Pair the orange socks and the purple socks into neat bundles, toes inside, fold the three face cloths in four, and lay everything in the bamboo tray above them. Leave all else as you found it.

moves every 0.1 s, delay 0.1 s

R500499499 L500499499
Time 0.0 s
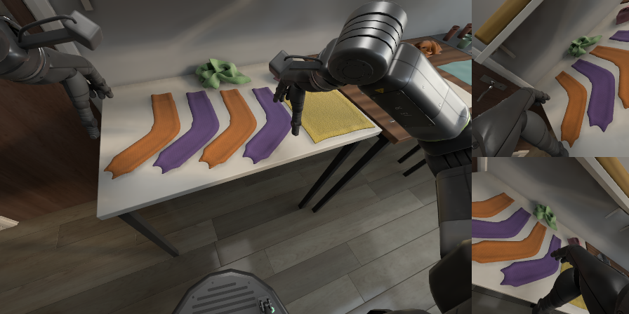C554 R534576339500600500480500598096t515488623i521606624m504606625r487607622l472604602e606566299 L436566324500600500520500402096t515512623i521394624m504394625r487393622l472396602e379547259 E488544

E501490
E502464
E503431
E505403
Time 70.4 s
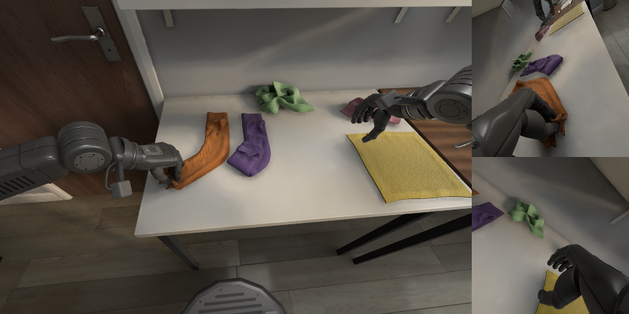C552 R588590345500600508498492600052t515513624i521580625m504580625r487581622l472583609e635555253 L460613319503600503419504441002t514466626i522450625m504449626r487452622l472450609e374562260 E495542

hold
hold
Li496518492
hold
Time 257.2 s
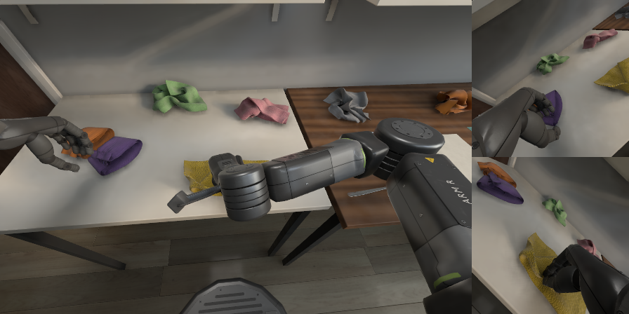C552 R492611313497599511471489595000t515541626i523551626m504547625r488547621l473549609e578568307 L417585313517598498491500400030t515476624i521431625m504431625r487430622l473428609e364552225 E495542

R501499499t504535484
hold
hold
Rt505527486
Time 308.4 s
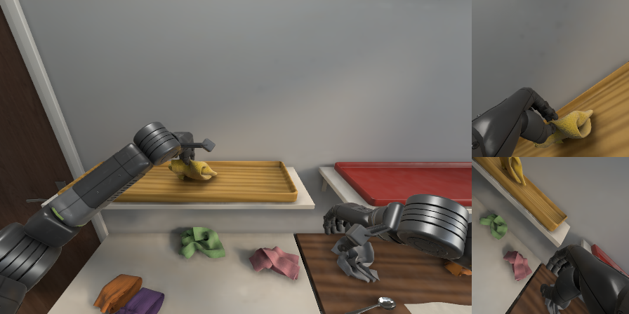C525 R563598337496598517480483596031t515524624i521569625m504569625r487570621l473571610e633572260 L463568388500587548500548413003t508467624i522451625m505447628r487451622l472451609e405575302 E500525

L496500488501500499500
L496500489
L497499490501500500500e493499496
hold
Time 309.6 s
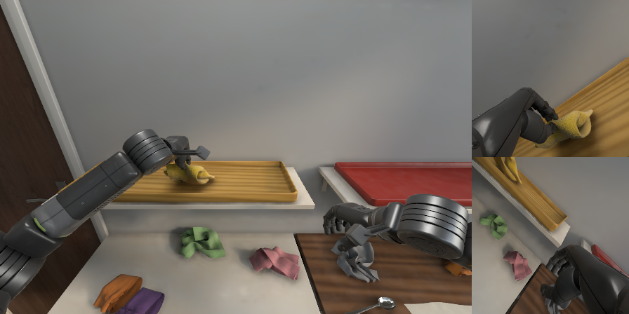C525 R563598337496598517480482596031t515524624i521569625m504569625r487570621l473571610e633572260 L461568383500587550500550413003t508467624i522451625m505447628r487451622l472451609e402575300 E500525

hold
L502498498501500500500
L505498498
L507498497
L508498497
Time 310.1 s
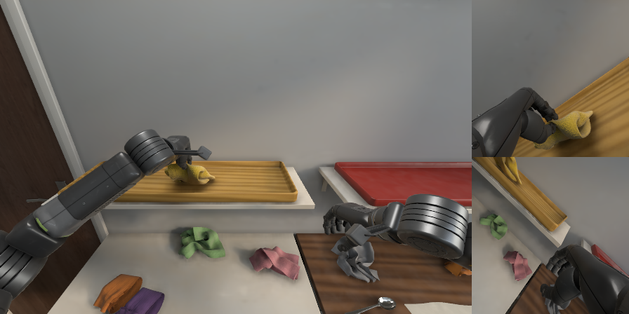C525 R563598337496598517480482596031t515524624i521569625m504569625r487570621l473571610e633572260 L463568383500587550500550413003t508467624i522451625m505447628r487451622l472451609e403575301 E500525

L509498497
L510498497
L510498497
L510498497
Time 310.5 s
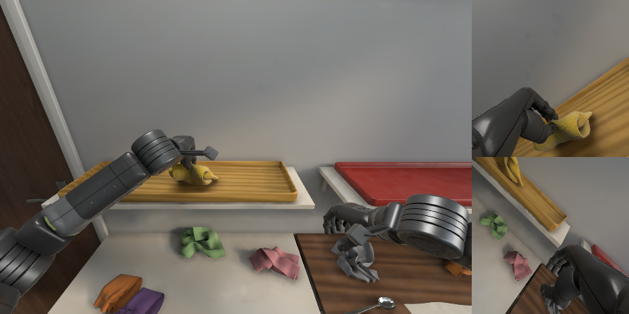C525 R563598337496598517480482596031t515524624i521569625m504569625r487570621l473571610e633572260 L467568382500587550500550413003t508467624i522451625m505447628r487451622l472451609e406575302 E500525

L509498497
L508498497
L507499497
L506499497
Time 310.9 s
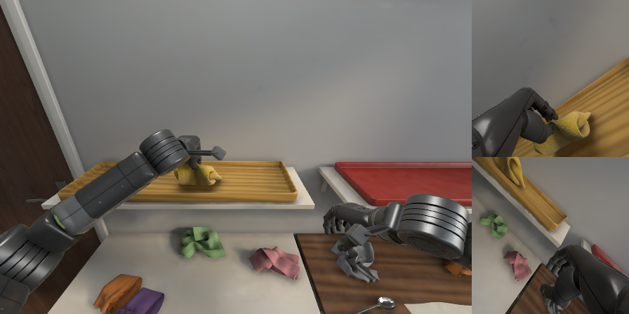C525 R563598337496598517480482596031t515524624i521569625m504569625r487570621l473571610e633572260 L471567382500586550500550414003t508467624i522451625m505447628r487451622l472451609e408575304 E500525

L504499498501500499500
hold
L499499498
hold
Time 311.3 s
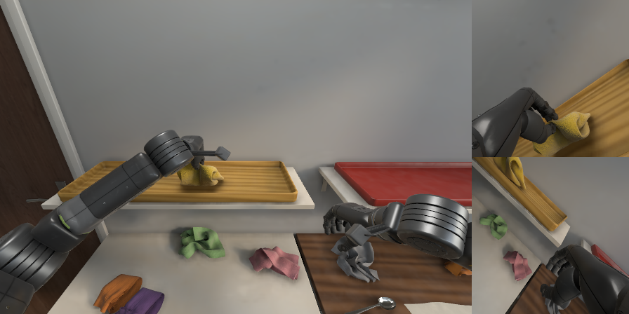C525 R563598337496598517480482596031t515524624i521569625m504569625r487570621l473571610e633572260 L472567382500586551500551414003t508467624i522451625m505447628r487451622l472451609e409575304 E500525

hold
hold
L501499502
L503499504
L505498506
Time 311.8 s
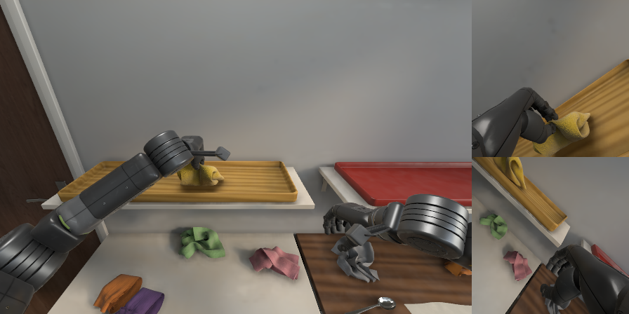C525 R563598337496598517480482596031t515524624i521569625m504569625r487570621l473571610e633572260 L473567382500586551500551414003t508467624i522451625m505447628r487451622l472451609e410575305 E500525

L506498507501499500500
L507498508
L508499508501500500500
L508498509
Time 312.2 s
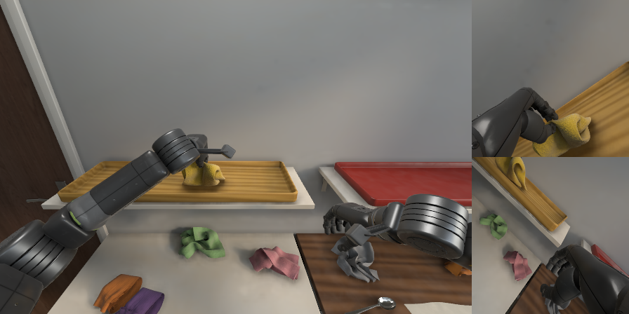C525 R563598337496598517480482596031t515524624i521569625m504569625r487570621l473571610e633572260 L476567385500586551500551414003t508467624i522451625m505447628r487451622l472451609e413575306 E500525

L509498510501500500500
L509498510
L509499510502500500500
L508499511e509494504
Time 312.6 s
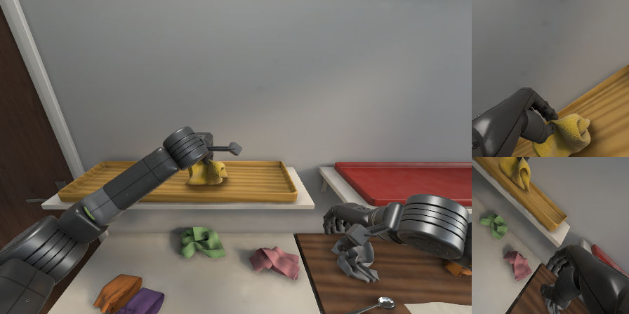C525 R563598337496598517480482596031t515524624i521569625m504569625r487570621l473571610e633572260 L480567390500586552500552414003t508467624i522451625m505447628r487451622l472451609e418574308 E500525

L509498511e511496504
L509498510e512497504
L509498510501500500500e513498504
L508498509
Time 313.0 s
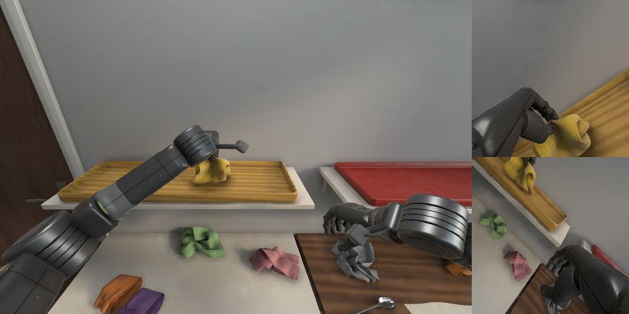C525 R563598337496598517480482596031t515524624i521569625m504569625r487570621l473571610e633572260 L483567394500585553500553415003t508467624i522451625m505447628r487451622l472451609e422572310 E500525

L507498509502500500500
L507499508
L506499508
L506498506
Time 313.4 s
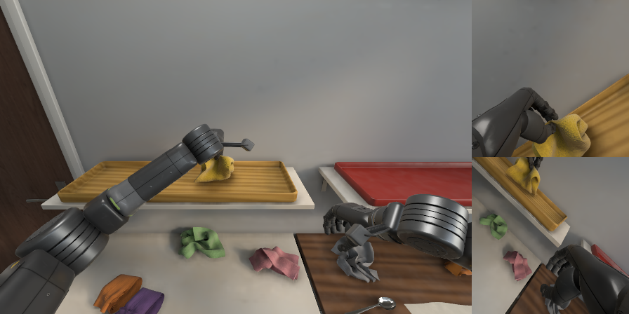C525 R563598337496598517480482596031t515524624i521569625m504569625r487570621l473571610e633572260 L487567398500584554500554416003t508467624i522451625m505447628r487451622l472451609e426571311 E500525

L505498505
hold
L500499500
hold
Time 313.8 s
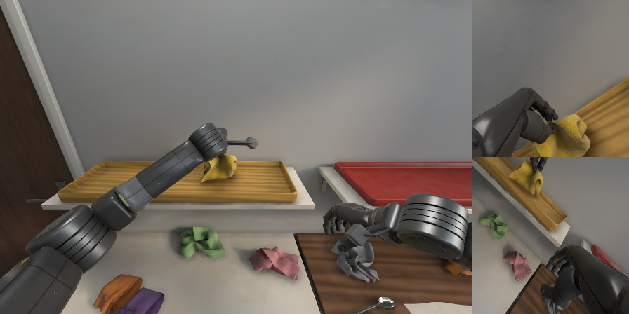C525 R563598337496598517480482596031t515524624i521569625m504569625r487570621l473571610e632572260 L489567400500584554500554416003t508467624i522451625m505447628r487451622l472451609e428571311 E500525

hold
L499496498499502500500
L501492496498505500500
L501488495497507500500
L502487494496508500500
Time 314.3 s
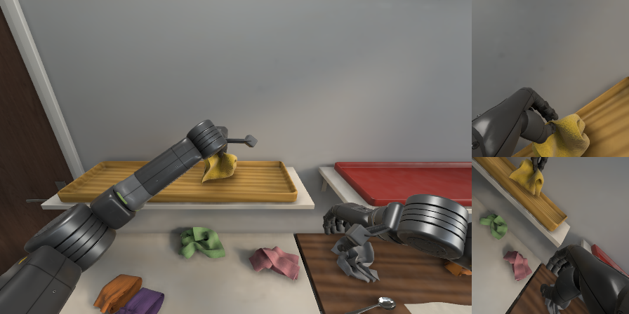C525 R563598337496598517480482596031t515524624i521569625m504569625r487570621l473571610e632572260 L489565400502585552495552415003t508467624i522451625m505447628r487451622l472451609e428570311 E500525

L502486494495509500500
L502487493495510501500
L502486493494510501500
L503486493494510500500
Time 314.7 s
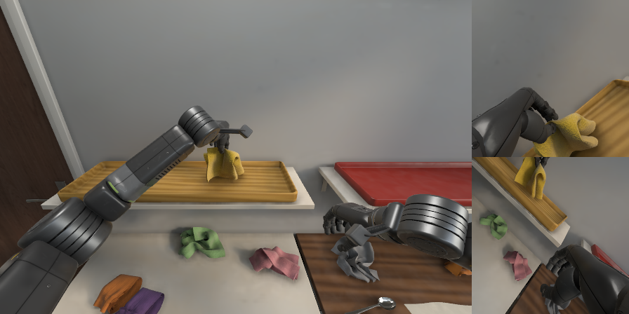C525 R563598337496598517480482596031t515524624i521569625m504569625r487570621l473571610e633572260 L491560397508589545483546413003t509467624i522451625m505447628r487452622l472451609e427566311 E500525

L503486493495510500500
L502487494496509500500
L502488494496508501500
L502490495496507501500
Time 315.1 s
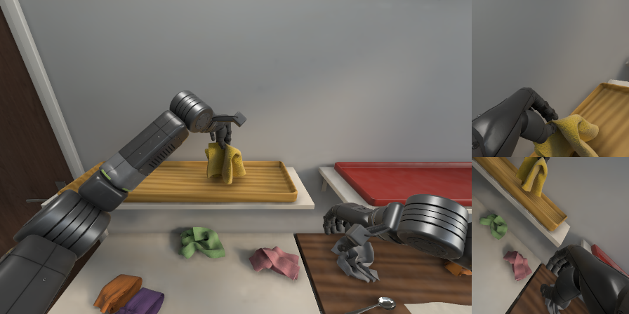C525 R563598337496598517480482596031t515524624i521569625m504569625r487570621l473571610e633572260 L493556395512592538472540413003t509467624i522451625m505447628r487452622l472451609e428562312 E500525

L501493496
hold
hold
hold
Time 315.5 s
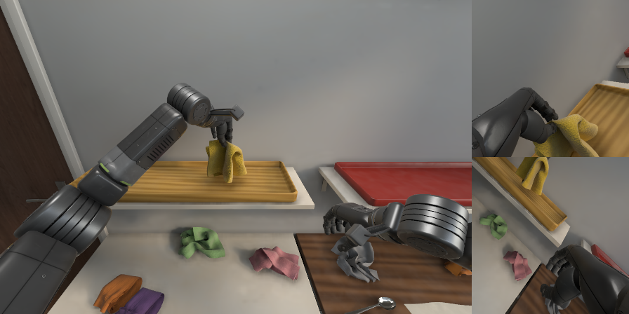C525 R563598337496598517480482596031t515524624i521569625m504569625r487570621l473571610e632572260 L493554394513593535469538413003t509467624i522451625m505447628r487453622l472451609e428560312 E500525

hold
hold
L498499499
L497500499
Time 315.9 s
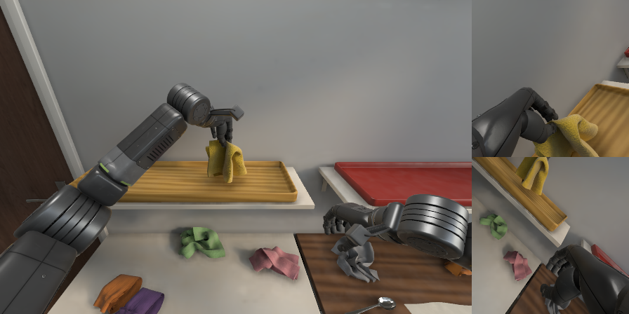C525 R563598337496598517480482596031t515524624i521569625m504569625r487570621l473571610e633572260 L493554394513593535469538413003t509467624i522451625m505447628r487453622l472451609e428560312 E500525

hold
hold
hold
hold
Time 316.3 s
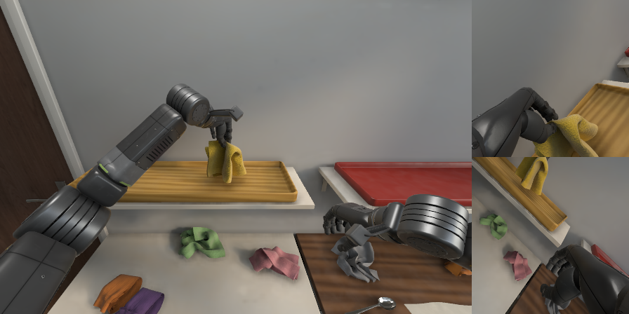C525 R563598337496598517480482596031t515524624i521569625m504569625r487570621l473571610e633572260 L493554394513593535469538413003t509467624i522451625m505447628r487453622l472451609e428561312 E500525

hold
hold
hold
L498498498 B500500499
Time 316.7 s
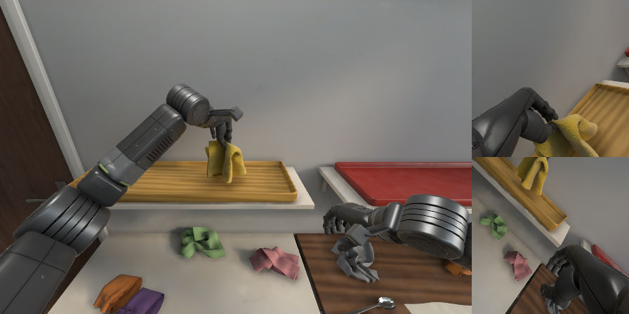C525 R563598337496598517480482596031t515524624i521569625m504569625r487570621l473571610e633572260 L493554394513593535469538413003t509467624i522451625m505447628r487453622l472451609e428561312 E500525

L495498498 B501500497
L492498498500499500500 B501500495
L489499497500498500500 B501500492
L487499496500498500500 B501500490
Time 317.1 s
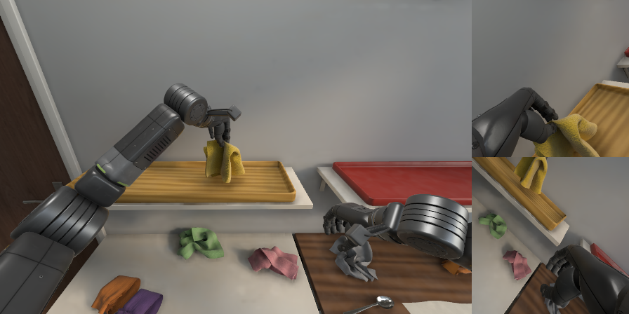C525 R563598337496598517480483596031t515524624i521569625m504569625r487570621l473571610e633572260 L491554394512593535470538412003t509467624i522451625m505447628r487453622l472451609e427561311 E500525

L484499495500497500500e487500496 B501500488
L480499496500497500500 B502500486
L479499495500496500500 B502500484
L477498494500496499500 B502500482
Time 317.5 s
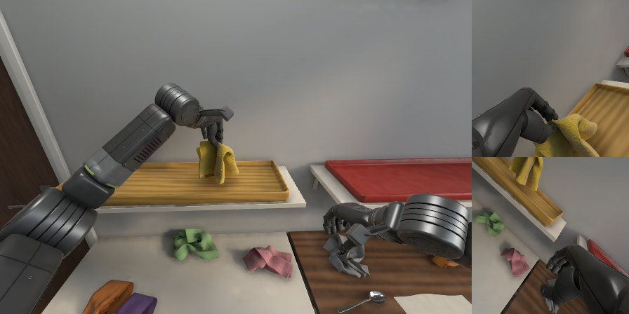C525 R563598337496598517480482596031t515524624i521569625m504569625r487570621l473571610e633572260 L484554393511593536473538411003t509467624i522451625m505447628r487453622l472451609e421561310 E500525

L475499493500496500500 B502500480
L474499492500496500500 B503500479
L472499492500495500500 B503500478
L471499492500495500500 B503500478
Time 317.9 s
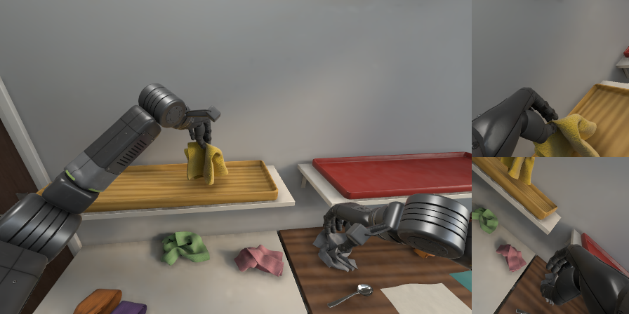C525 R563598337496598517480482596031t515524624i521569625m504569625r487570621l473571610e633572260 L474554390509593537479538410003t509467624i522451625m505447628r487453622l472451609e415563308 E500525

L471498491500495500500 B503500477
L470498489500495500500 B503500476
L470499488500495500500 B503500476
L470499488500495500500 B503500477
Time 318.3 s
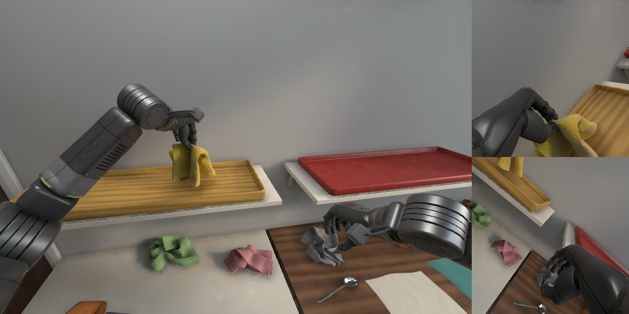C525 R563598337496598517480482596031t515524624i521569625m504569625r487570621l473571610e633572260 L463554387507593537485538409003t509467624i522451625m505447628r487453622l472451609e407564304 E500525

L471499488500495500500 B503500476
L472499488499495500500e480499488 B503500477
L474499488499495500500 B503500478
L475498489500495500500 B502500479
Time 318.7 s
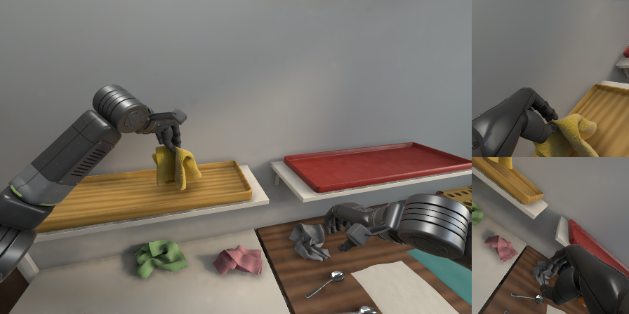C525 R563598337496598517480482596031t515524624i521569625m504569625r487570621l473571610e633572260 L452554383504593537491537408003t509467624i522451625m505447628r487453622l472451609e399565300 E500525

L477499489500495500500 B502500480
L479499488500496500500 B502500482
L481499489500496500500 B502500484
L483499491500497500500 B502499485
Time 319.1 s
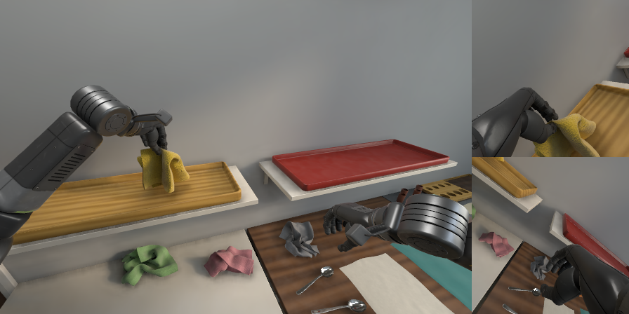C525 R563598337496598517480482596031t515524624i521569625m504569625r487570621l473571610e633572260 L444554379502593538497538407003t509467624i522451625m505447628r487453622l472451609e394566296 E500525

L485499492500497500500 B502500487
L488499493 B501500489
L491499494500498500500 B501500492
L492498494 B501500495
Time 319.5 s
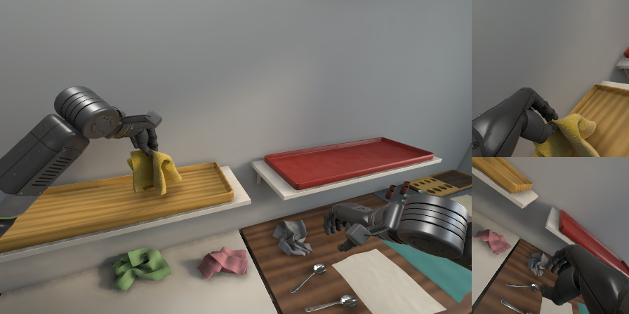C525 R563598337496598517480483596031t515524624i521569625m504569625r487570621l473571610e633572260 L439554376501593538500538407003t509467624i522451625m505447628r487453622l472451609e391566293 E500525

L496498496 B501500497
hold
hold
hold
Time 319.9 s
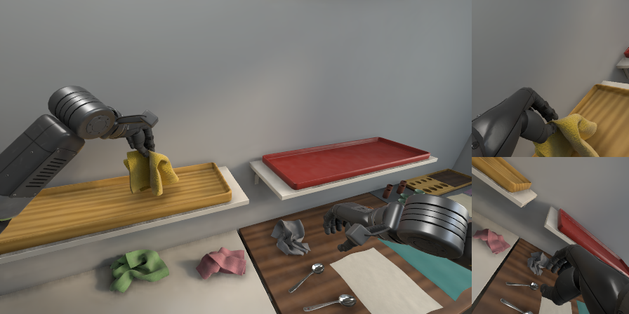C525 R563598338496598517480483596031t515524624i521569625m504569625r487570621l473571610e633572260 L438554376500593538500538407003t509467624i522451625m505447628r487453622l472451609e391566293 E500525

L500499498
hold
hold
hold
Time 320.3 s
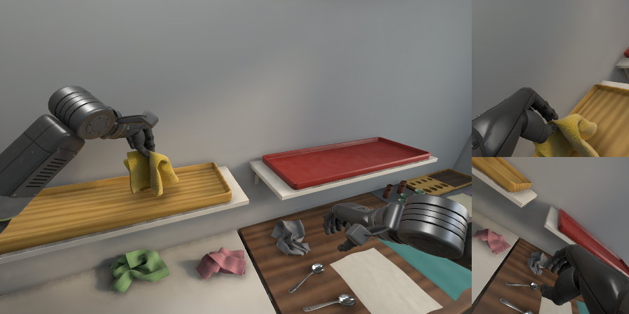C525 R563598337496598517480482596031t515524624i521569625m504569625r487570621l473571610e633572260 L438554376500593538500538407003t509467624i522451625m505447628r487453622l472451609e391566293 E500525

hold
hold
hold
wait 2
E507502
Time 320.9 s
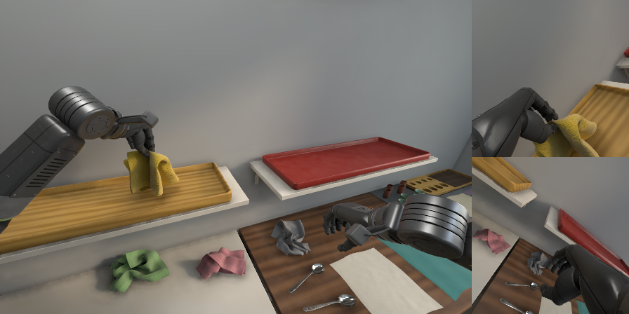C525 R563598337496598517480482596031t515524624i521569625m504569625r487570621l473571610e633572260 L438554376500593538500538407003t509467624i522451625m505447628r487453622l472451609e391566293 E500525

E530506
E561511
E586516
E594517
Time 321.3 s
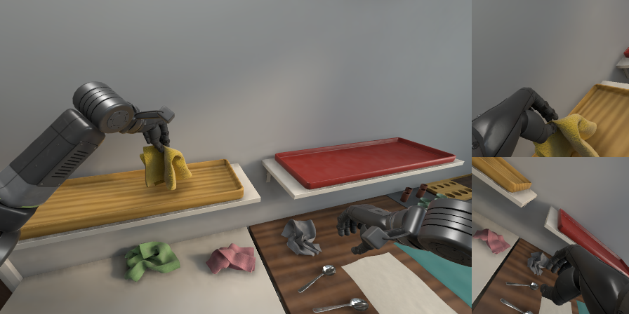C527 R579597327499598517494482598031t515524624i521569625m504569625r487570621l473571610e636571240 L461554384506593537487538408003t509467624i522451625m505447628r487453622l472451609e401565309 E508527

E578514
hold
hold
hold
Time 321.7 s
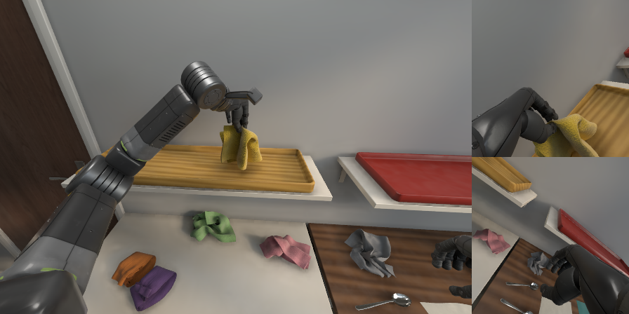C530 R606596299504598517524482595031t515524624i521569625m504569625r487570621l473571610e634570199 L510552389517593534459538417003t509467624i522451625m505447628r487453622l472451609e431564335 E526530

hold
hold
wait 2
L501499498500503500500
L503499498500506500500
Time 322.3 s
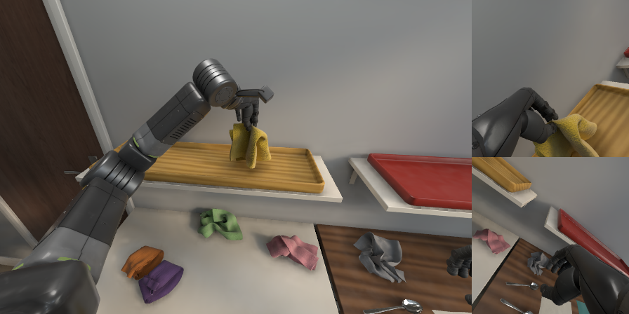C530 R607596297505598517526483595031t515524624i521569625m504569625r487570621l473571610e633570197 L513552388518593533458538417003t509467624i522451625m505447628r487453622l472451609e432564336 E527530

L505500498500509500500
L505500498500510501500
L506500498500511501500
L506499498500512500500
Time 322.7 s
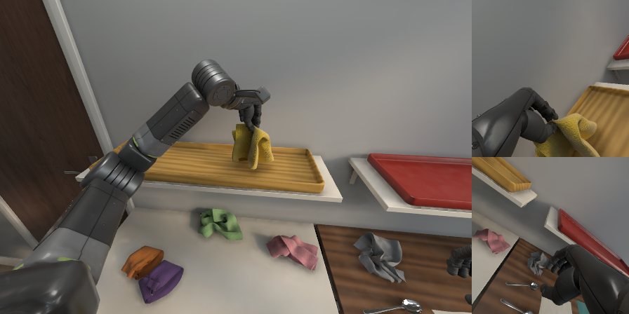C530 R607596297505598517526483595031t515524624i521569625m504569625r487570621l473571610e633570197 L515553388520593531448537423003t510467624i522450625m505447628r487453622l472451609e432565336 E527530

L507500497500513500500
L508500497499514500500
L509501497499514501500
L509500498500515501500
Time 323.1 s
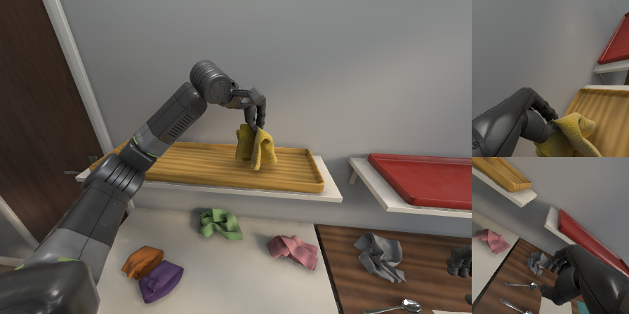C530 R607596297505598517526482595031t515524624i521569625m504569625r487570621l473571610e633570197 L519553387525593526435536433003t511467624i522450626m505447628r488454621l472451609e434566336 E527530

L509501498500516501500
L509500497500516500500
L509501497499516500500
L509500497499516500500
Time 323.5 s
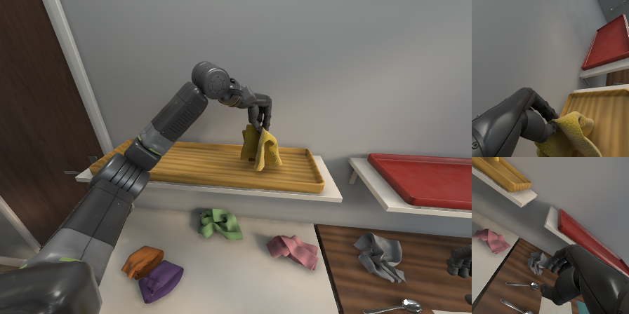C530 R607596297505598517526483595031t515524624i521569625m504569625r487570621l473571610e633570197 L523554386529594520422535449003t512467624i522450626m504447628r488454621l472451609e436566337 E527530

L509501498500516501500
L509500498500516501500
L509500498500516501500
L509500497500516501500
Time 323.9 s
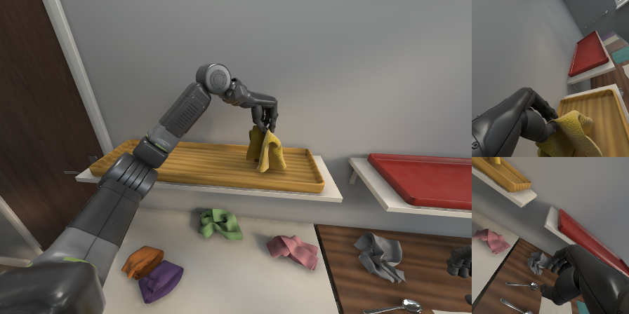C530 R607596297505598517526482595031t515524624i521569625m504569625r487570621l473571610e633570197 L527555385531594513412534467003t513467624i522450626m504447628r488455620l472451609e442566338 E527530

L509500497500515501500
L509500497499514501500
L508500498499513500500
L507501498500512500500
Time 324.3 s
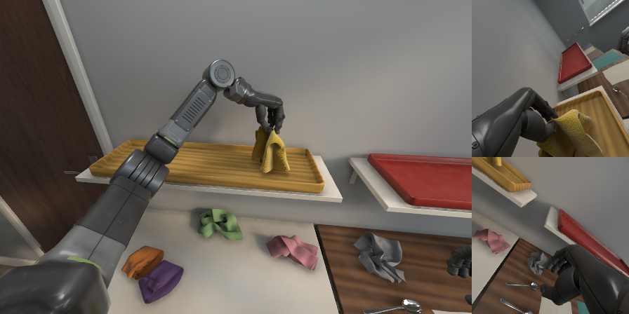C530 R607596297505598517526482595031t515524624i521569625m504569625r487570621l473571610e633570197 L531555384532595505407532485003t514466624i522449626m504447628r488456620l472451609e449564339 E527530

L506500498500512501500
L506500498500511501500
L506500498500510501500
L505500498500508500500
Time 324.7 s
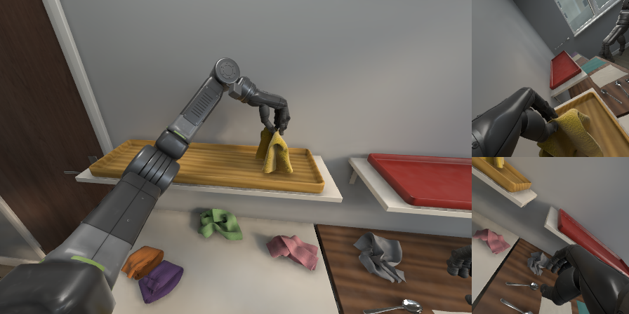C530 R607596297505598517526482595031t515524624i521569625m504569625r487570621l473571610e633570196 L534556384531595500405531500003t514466624i522449626m504447628r488456620l472451609e455561339 E527530

L502499499500505500500
hold
hold
hold
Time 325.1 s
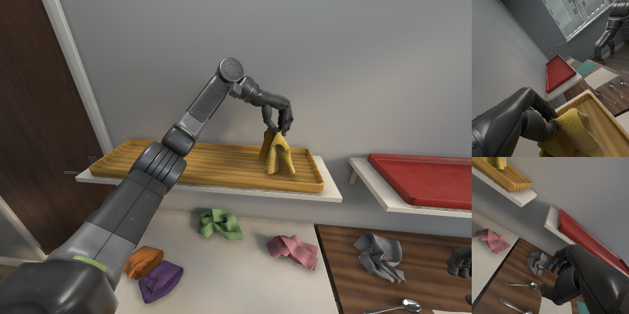C530 R607596297505598517526482595031t515524624i521569625m504569625r487570621l473571610e633570196 L535556384531595498405531506003t514466625i522449626m504447628r488456620l472451609e457560339 E527530

hold
hold
L499498498
hold
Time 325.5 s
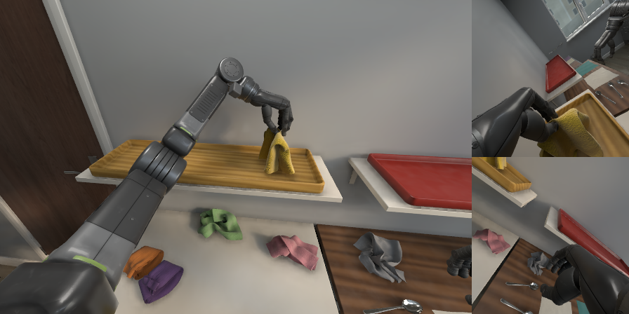C530 R607596297505598517526482595031t515524624i521569625m504569625r487570621l473571610e633570196 L535556384531595498405531505003t514466625i522449626m504447628r488456620l472451609e457560339 E527530

hold
hold
hold
hold
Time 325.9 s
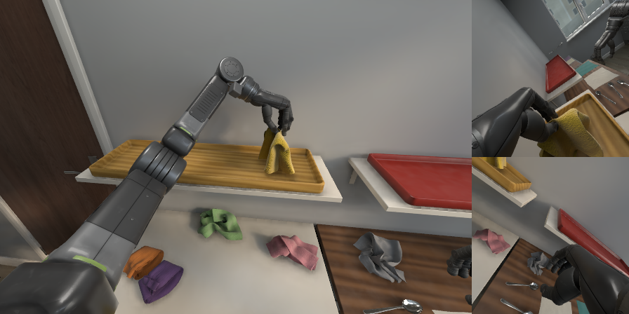C530 R607596297505598517526482595031t515524624i521569625m504569625r487570621l473571610e633570196 L535556383531595498405531505003t514466625i522449626m504447628r488456620l472451609e457560339 E527530

L499499499
hold
hold
hold
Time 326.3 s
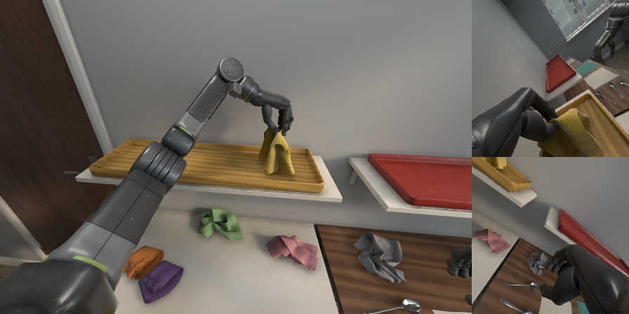C530 R607596297505598517526482595031t515524624i521569625m504569625r487570621l473571610e633570196 L535556383531595498405531505003t514466625i522449626m504447628r488456620l472451609e457560339 E527530

hold
L499501503
L499503507
L498504509
L498504509
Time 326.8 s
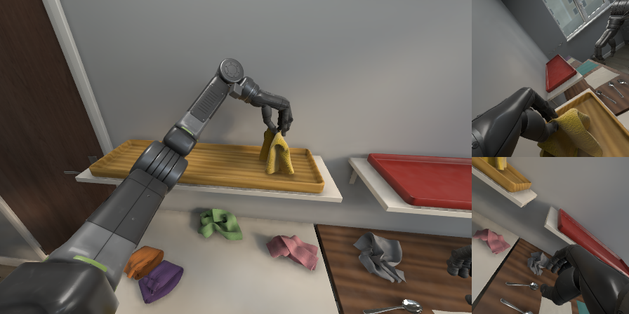C530 R607596297505598517526482595031t515524624i521569625m504569625r487570621l473571610e633570196 L535557386531595498405531505003t514466625i522449626m504447628r488456620l472451609e458559339 E527530

L496505507
L494505505
L491505503500499500500
L489504501
